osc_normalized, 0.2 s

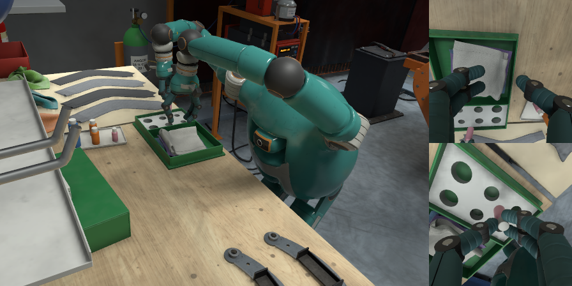R 325 -358 106, -6 10 -99, -84 -54 0, 4, tips 0 -11 144, 12 9 146, -12 11 146. L 426 -126 154, 8 -7 -99, 99 -12 9, 39, tips 0 29 145, 12 -28 146, -12 -28 146. Base. Camera 978 697 654, -56 -66 -51, -79 61 7

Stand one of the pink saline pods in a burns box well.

[-0.127, 0.015, -0.035, 0.000, 0.000, 0.000, 1.00, 0.000, 0.000, 0.000, 0.000, 0.000, 0.000, 0.000, 0.000, 0.000, 0.000, 0.000, 0.000, 0.000, 0.000, 0.000, 0.38, 0.000, 0.000, 0.000, 0.000, 0.000, 0.000, 0.000, 0.000, 0.000, 0.000, 0.000, 0.000]
